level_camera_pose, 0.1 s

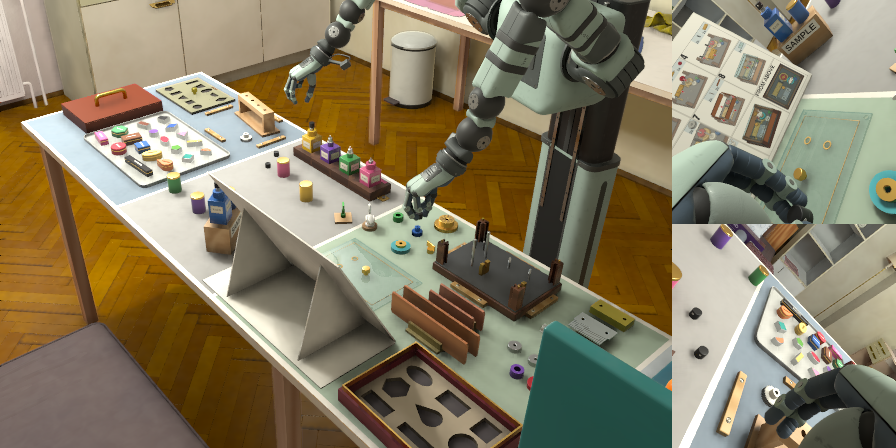R -97 827 1863, -9 100 -2, -93 -9 -35, 24, tips 12 21 105, 20 57 106, 5 58 106, -8 34 55. L 177 817 1265, 0 100 1, 96 -1 27, 8, tips 13 -29 105, 20 -50 106, 5 -50 105, -8 -35 49. Base. Camera 942, 0 56 83, 100 0 0
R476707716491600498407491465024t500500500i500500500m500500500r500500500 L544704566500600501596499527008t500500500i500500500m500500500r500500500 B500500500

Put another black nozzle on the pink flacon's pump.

R476707716491600498407491465025 L540704579500600501597499525000t501494498i500503499m500502499r500500501
